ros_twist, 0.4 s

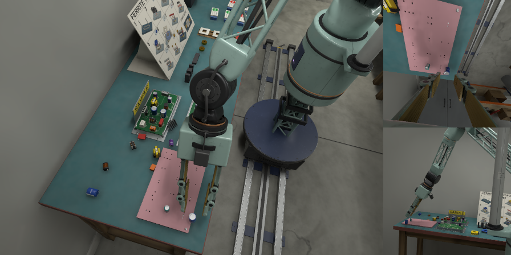R 414 841 91, -9 49 -87, -100 -8 6, 48. Base. Camera 418 1045 772, 9 -54 -84, -96 -28 7

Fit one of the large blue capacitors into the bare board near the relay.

twist: {linear: {x: -0.005, y: 0.025, z: -0.036}, angular: {x: 0.00, y: 0.02, z: 0.01}}
gripper: {position: 0.048}
cmd_vel: {linear: {x: 0.000, y: 0.000}, angular: {z: 0.000}}
